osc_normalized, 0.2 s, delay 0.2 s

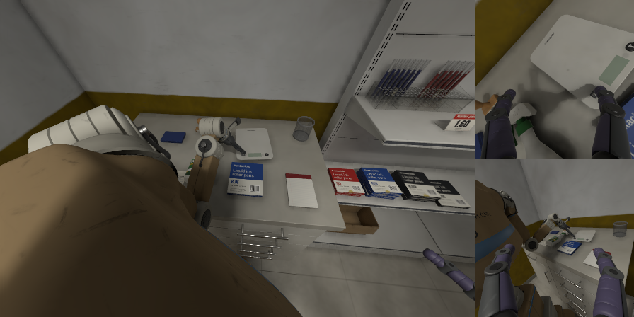R 285 -106 286, 0 100 -7, 96 -2 -30, 126, tips 0 -74 146, 0 74 147. L 401 505 69, 56 30 -77, 8 -95 -31, 126, tips 0 75 146, 0 -74 147. Camera 65 60 585, 42 51 -75, 77 -64 0

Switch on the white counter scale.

[-0.001, -0.002, 0.000, 0.000, 0.000, 0.000, -1.00, 0.000, 0.000, 0.000, 0.000, 0.000, 0.000, 0.002, -0.003, -0.008, 0.000, 0.000, 0.000, -1.00, 0.000, 0.000, 0.000, 0.000, 0.000, 0.000]
